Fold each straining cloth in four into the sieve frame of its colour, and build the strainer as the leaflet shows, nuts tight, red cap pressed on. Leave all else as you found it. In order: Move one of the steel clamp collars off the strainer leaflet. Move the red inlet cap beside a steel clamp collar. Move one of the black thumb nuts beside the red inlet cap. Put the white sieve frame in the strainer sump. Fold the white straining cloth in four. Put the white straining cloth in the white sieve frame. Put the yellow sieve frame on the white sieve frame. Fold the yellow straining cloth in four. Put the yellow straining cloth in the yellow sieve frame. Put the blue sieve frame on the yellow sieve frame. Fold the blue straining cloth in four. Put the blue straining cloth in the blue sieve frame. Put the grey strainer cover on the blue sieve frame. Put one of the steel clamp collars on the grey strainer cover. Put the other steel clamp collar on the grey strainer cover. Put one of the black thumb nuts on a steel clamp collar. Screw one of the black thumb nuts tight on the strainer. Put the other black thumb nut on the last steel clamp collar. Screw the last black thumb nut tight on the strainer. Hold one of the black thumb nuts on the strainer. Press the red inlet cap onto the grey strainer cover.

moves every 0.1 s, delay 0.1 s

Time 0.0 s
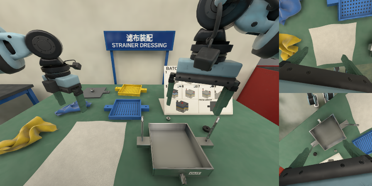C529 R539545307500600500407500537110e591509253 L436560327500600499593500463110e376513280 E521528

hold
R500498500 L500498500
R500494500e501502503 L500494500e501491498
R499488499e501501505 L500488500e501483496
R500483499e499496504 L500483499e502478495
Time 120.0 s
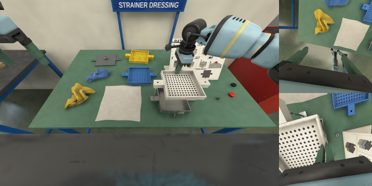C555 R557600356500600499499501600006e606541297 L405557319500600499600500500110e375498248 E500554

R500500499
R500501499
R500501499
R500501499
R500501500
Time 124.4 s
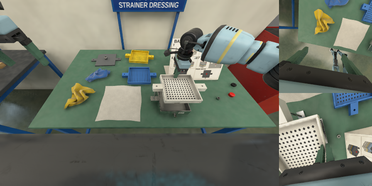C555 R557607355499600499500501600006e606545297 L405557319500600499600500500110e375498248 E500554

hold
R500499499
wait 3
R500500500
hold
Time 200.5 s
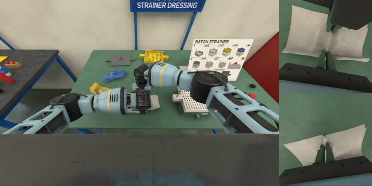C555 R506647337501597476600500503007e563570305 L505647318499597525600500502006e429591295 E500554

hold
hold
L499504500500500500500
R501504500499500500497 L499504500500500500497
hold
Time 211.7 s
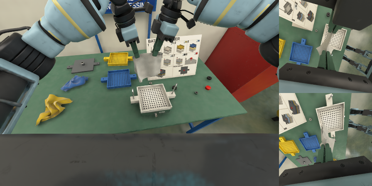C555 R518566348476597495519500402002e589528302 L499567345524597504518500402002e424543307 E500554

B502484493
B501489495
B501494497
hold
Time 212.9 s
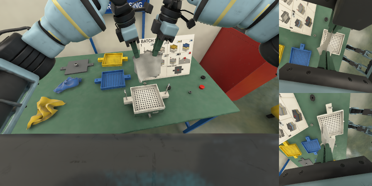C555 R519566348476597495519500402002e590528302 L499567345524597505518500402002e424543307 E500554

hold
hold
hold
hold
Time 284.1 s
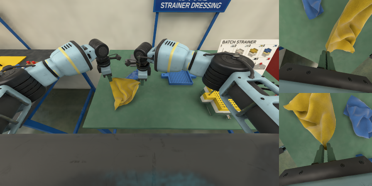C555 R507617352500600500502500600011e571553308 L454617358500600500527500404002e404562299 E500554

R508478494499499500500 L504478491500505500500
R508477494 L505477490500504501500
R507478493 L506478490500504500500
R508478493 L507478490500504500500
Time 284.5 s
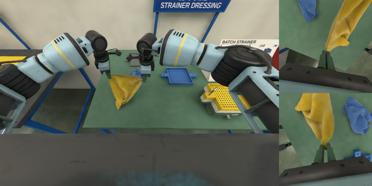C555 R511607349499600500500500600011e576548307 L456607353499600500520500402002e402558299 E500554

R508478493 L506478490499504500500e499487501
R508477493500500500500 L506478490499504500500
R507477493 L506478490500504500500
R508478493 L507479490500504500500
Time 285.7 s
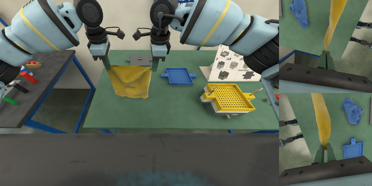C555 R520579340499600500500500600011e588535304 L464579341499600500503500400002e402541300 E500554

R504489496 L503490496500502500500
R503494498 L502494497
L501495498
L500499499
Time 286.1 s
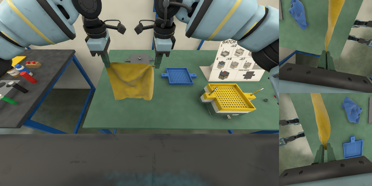C555 R522573338499600500500500600011e590532303 L466574338499600500500500400002e402536299 E500554

hold
R500500500
hold
hold
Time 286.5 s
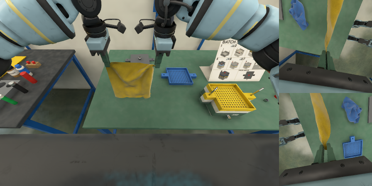C555 R522574338499600500500500600011e590532303 L466574338499600500500500400002e402536299 E500554

hold
hold
hold
hold
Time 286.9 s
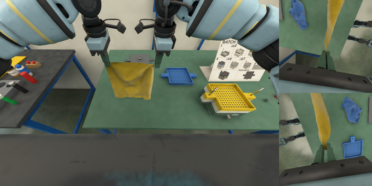C555 R522574338499600500500500600011e590532303 L466574338499600500500500400002e402536299 E500554

hold
hold
hold
hold
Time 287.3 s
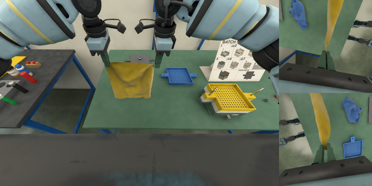C555 R522574338499600500500500600011e590532303 L466574338499600500500500400002e402536299 E500554

hold
hold
hold
hold
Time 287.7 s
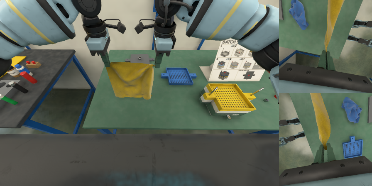C555 R522574338499600500500500600011e590532303 L466574338499600500500500400002e402536299 E500554

hold
hold
hold
hold
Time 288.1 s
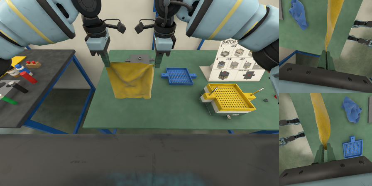C555 R522574338499600500500500600011e590532303 L466574338499600500500500400002e402536299 E500554

hold
hold
hold
hold
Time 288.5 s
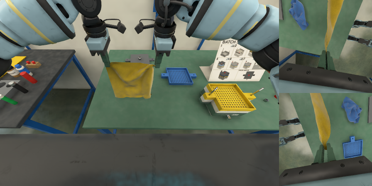C555 R522574338499600500500500600011e590532303 L466574338499600500500500400002e402536299 E500554

hold
hold
hold
hold
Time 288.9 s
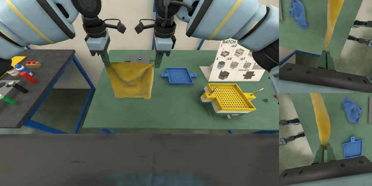C555 R522574338499600500500500600011e590532303 L466574338499600500500500400002e402536299 E500554

hold
hold
R501500500 L499500500
R502500500 L498500500
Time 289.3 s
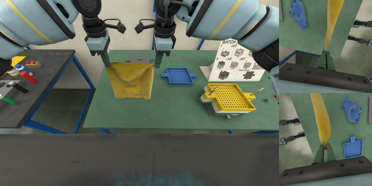C555 R522574338499600500500500600011e590532303 L466574338499600500500500400002e402536299 E500554

R503500500 L497500500
R504500500 L496500500
R505500500 L495500500
R504500500 L495500500
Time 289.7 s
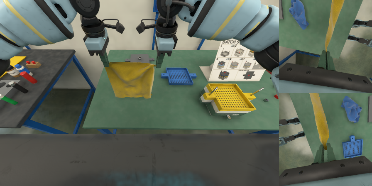C555 R524574338499600500500500600011e591532303 L464574338499600500500500400002e401537298 E500554

R503500499 L496500500
R503500499
R502500500 L499500500
hold
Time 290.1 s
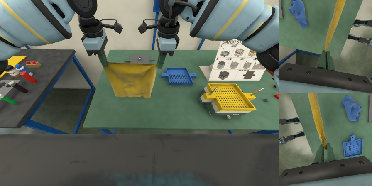C555 R525574338499600500500500600011e592532302 L463574338499600500500500400002e400537298 E500554

hold
hold
hold
hold
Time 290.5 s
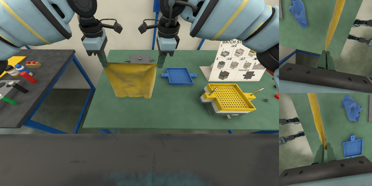C555 R525574338499600500500500600011e592532302 L463574338499600500500500400002e400537298 E500554

L499500500
R501500500
L498500500
R502500500
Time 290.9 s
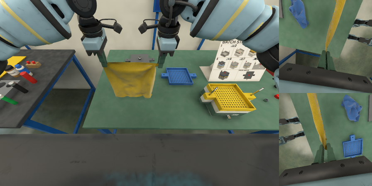C555 R525574338499600500500500600011e592532302 L462574338499600500500500400002e400537298 E500554

L499500500
R502500500 L499500500
L498500500
R501500500
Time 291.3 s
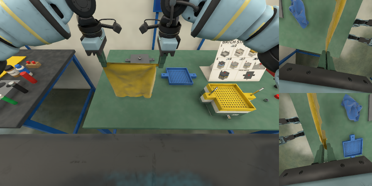C555 R526574338499600500500500600011e593532302 L462574338499600500500500400002e399537298 E500554

R501500500 L498500500
R502500500
L498500500
R500500500 L500500500
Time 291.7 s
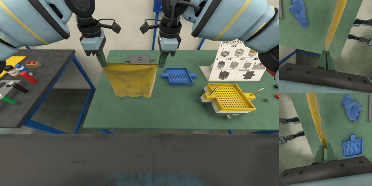C555 R526574338499600500500500600011e593532302 L461574338500600500500500400002e399537297 E500554

hold
hold
hold
hold
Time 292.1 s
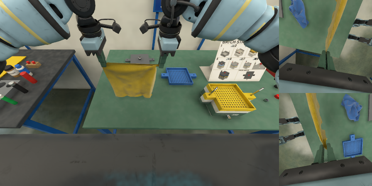C555 R526574338499600500500500600011e593532302 L462574338499600500500500400002e399537297 E500554

hold
hold
R501499504501500500500 L501500504501500500500
R503499508502500500500 L503499508502500500500
R506499513504500500500 L506499513504500500500
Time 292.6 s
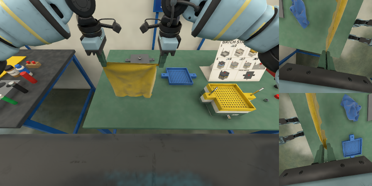C555 R527573340499600501500499600011e593532302 L462573340500600501500501400002e400537298 E500554

R508499517505500499500 L508498517505501500500
R509498520506500499500 L509498520506501500500
R510497523507500500500 L509498522507500500500
R510497524507500500500 L510498524507500500500
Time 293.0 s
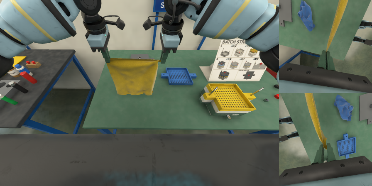C555 R530573348500599510500490599011e594532302 L466573348500600509500509400002e405536300 E500554

R510498525507500500500 L511497525507500500500
R510498525507500500500 L510497524508500500500
R510498524507500500500 L510497524508500500500
R509499523507500500500 L509499524507500500500
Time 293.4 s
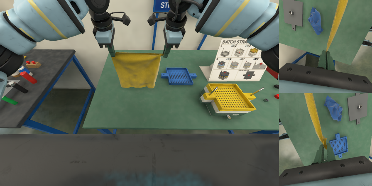C555 R534572358500598519500481598011e594532301 L470572358500598519499519402002e409536302 E500554

R507501524506500500500 L508501524506500500500
R505504525505500500500 L505504524505500500500e513498504
R503506523504500500500 L503506523504500500500
R502508519503500500500 L503508519503500500500
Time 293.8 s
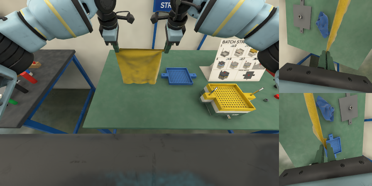C555 R537573370500596527500473596011e593533302 L473573370500596527499527404002e417536304 E500554

R502510514502500500500 L502511514502500500500
R502513506502500500500 L501513506502500500500
R501516496 L501516497
R500518489 L500518490
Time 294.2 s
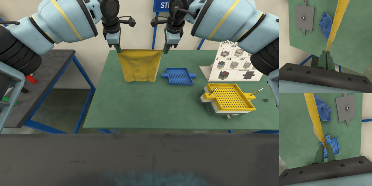C555 R538579372500596529500471596011e593536303 L474579372500596529499529404002e417539305 E500554

R500518486 L500518486
R500519484 L500518484
R500518483 L500518483
R500517482 L500518482
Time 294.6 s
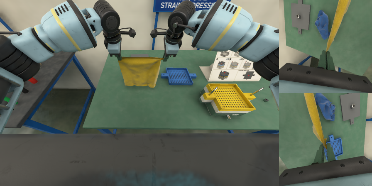C555 R538587366500595530500470595011e598540301 L474587366500596529500529404002e412543304 E500554

R500517481 L500516482
R500517481 L500516482e490505497
R500516482499500500500 L500517482e490504497
R500517482 L500517481499500500500
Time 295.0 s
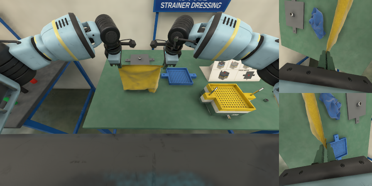C555 R538594357500596529500471596011e602543299 L474594358500596529499529404002e408546302 E500554

R500516482e509504495 L500516482
R500516482 L500516482
R501516482 L500517482
R500518482499500500500 L500517482
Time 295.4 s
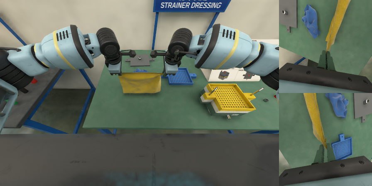C555 R538601349500596529500471596011e606546297 L474601350500596529499529404002e404550301 E500554

R500517482 L500516482499500500500
R500517482 L499517482
R500517482 L500517482
R500516482 L500517481
